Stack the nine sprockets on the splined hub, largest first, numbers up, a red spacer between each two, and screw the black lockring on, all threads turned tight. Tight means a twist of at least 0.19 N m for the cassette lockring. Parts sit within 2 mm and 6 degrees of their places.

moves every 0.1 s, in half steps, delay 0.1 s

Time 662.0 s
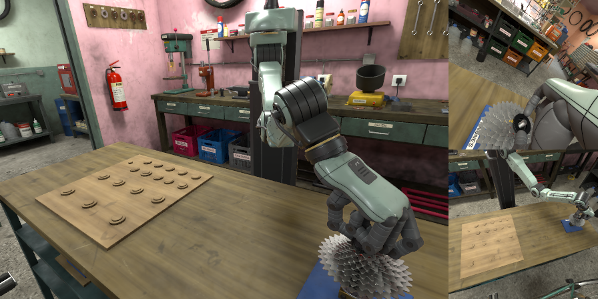C522 R556578328501600498564498423018t522531629i523581630m508553578r487551569e538554428

R499502503501578502500
R499502503501580502500
R499502503501580502500
R499502503499580503500
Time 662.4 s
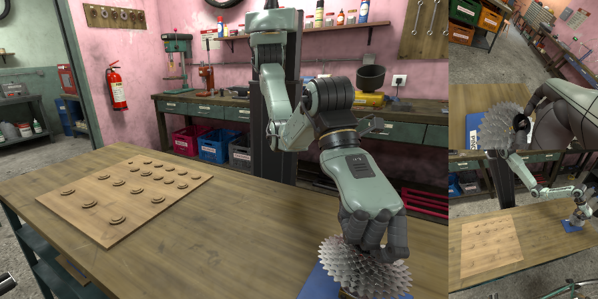C522 R555578329500600498502498400018t522531629i523581630m508554576r487551568e547564434

R499502503499580503500
R501502502501580502500
R501502502501578502500
R501502502501576502500
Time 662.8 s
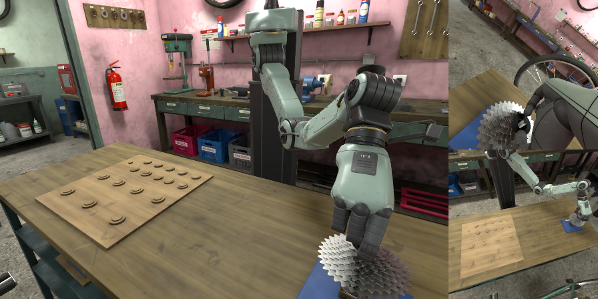C522 R555578330499600498445498417018t522530629i523581630m508554576r487551568e557562434

R501502502500576500500
R501502502500566500500
R503502501501554502500
R502502499502546499500
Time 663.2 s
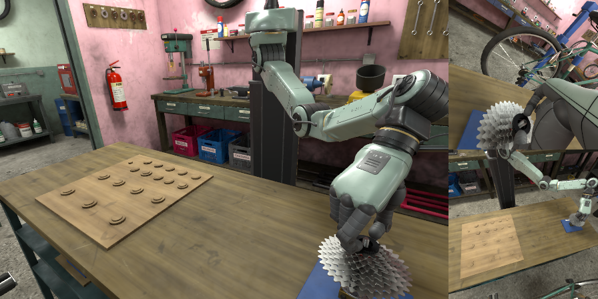C522 R556578330498600499412498452018t522531629i523581630m508554576r487551568e565550428

R500502500502540499500
R500502500500534500500
R500502500500520500500
hold
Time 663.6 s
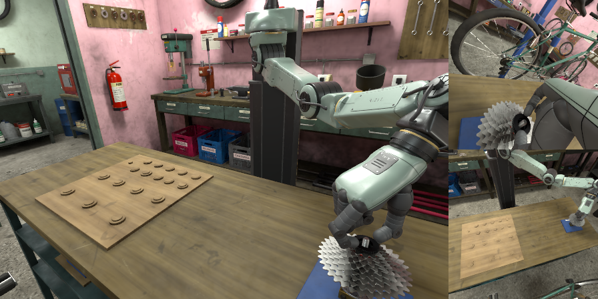C522 R556578330498600500401498484018t522530629i523581630m508554576r487551568e568534423

hold
Rt501505498i500494498
R500502500500498500500t500502499i500498499
R500502500500486500500t500499500i501500500
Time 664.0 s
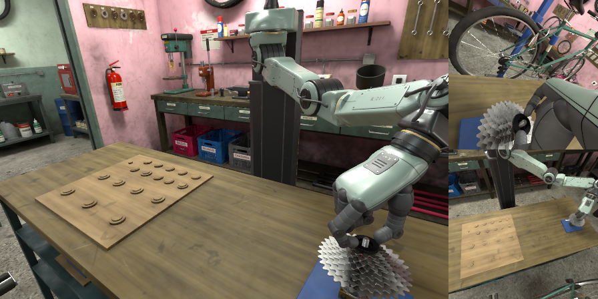C522 R556578330498600500401498484018t522530629i523581630m508554576r487551568e568532422

R497502499500474500500i500501500
R497502499500462500500t500498500i500501500
R499502498500454500500i500502500
R497500499500450500500t500497500i500503500
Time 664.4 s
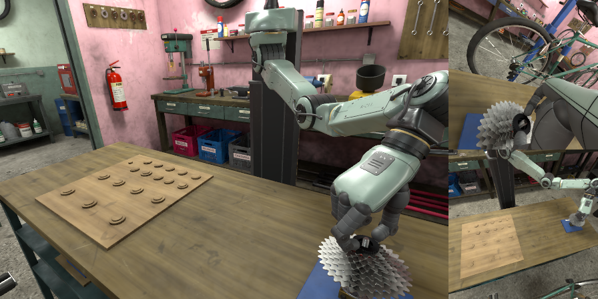C522 R556578330498600500406498467020t522529629i523582630m508554576r487551568e567543425

R497500499500440500500t500496500i500504500
R499500498500430500500t500497500
R499500498499424498500t500499500i499502500m500499506r500498505
R497498499499422498500t500501500m500500507r500499506
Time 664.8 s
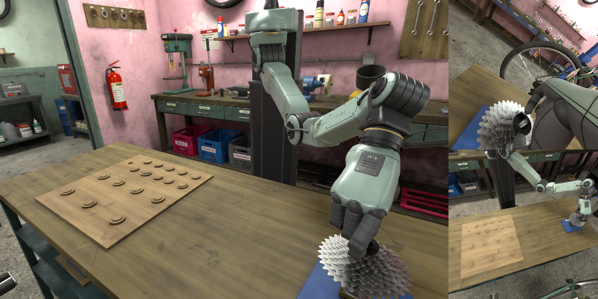C522 R556578330498600499435498424026t522525629i523586630m508554576r487551568e562558431

R497498499499420498500m500500507r500499506
R498500497499420498500m499500507r500499506
R498500497499420498500r500499506
R498500497501420497500m500499504r500499504
